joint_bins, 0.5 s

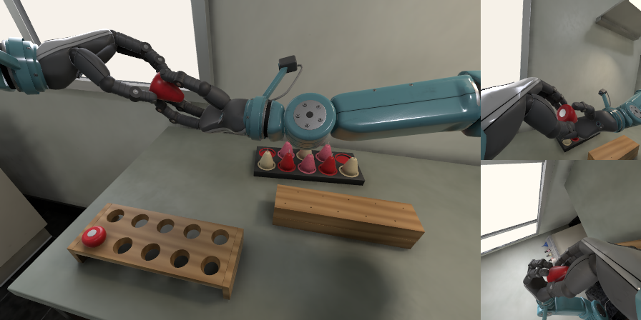R joints 121 46 -110 118 146 14 109, 556 -9 312, 22 82 52, 58 32 -75, 35, tips 15 19 125, 22 68 126, 4 70 125. L joints 81 26 -36 92 96 -57 28, 558 5 322, -23 -82 -53, -79 47 -40, 33, tips 15 -21 124, 24 -69 125, 6 -69 125. Torso joints 215. Base. Head -16 38. Camera 191 -24 441, 76 -22 -61, -28 -96 0

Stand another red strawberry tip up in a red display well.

113 145 139 131 113 114 127 49 129 134 127 128 125 127 128 125 127 132 133 134 122 137 118 121 99 127 143 131 129 119 130 128 120 130 128 128 128 128 128 128
